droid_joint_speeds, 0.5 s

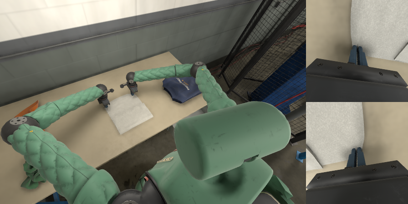R joints 74 37 -96 91 76 -74 -33, 810 -153 816, 0 1 -100, 100 0 0, 5. L joints 86 29 -114 90 85 -64 -27, 808 95 816, 1 0 -100, -100 0 -1, 5. Torso joints 751. Base. Camera 113 201 1828, 43 -38 -82, -56 -83 9

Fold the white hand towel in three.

[0.02, 0.04, 0.01, 0.09, -0.04, -0.01, 0.06, 0.94, 0.03, 0.03, 0.01, 0.08, -0.03, -0.02, 0.04, 0.94, 0.000, 0.000, 0.000, 0.000]
